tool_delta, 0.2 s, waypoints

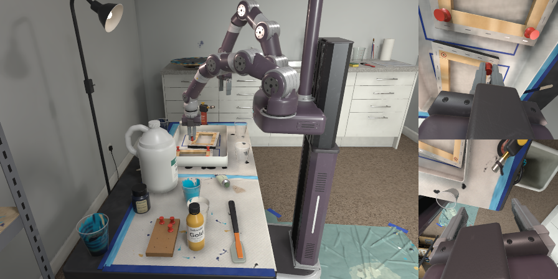R 83 409 1636, -1 100 1, -38 -1 93, 94. L -104 585 1355, -1 100 1, -100 -1 5, 14. Base. Camera 648, -1 41 91, 100 2 0

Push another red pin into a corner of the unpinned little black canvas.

R500500500 L492500503500500500487
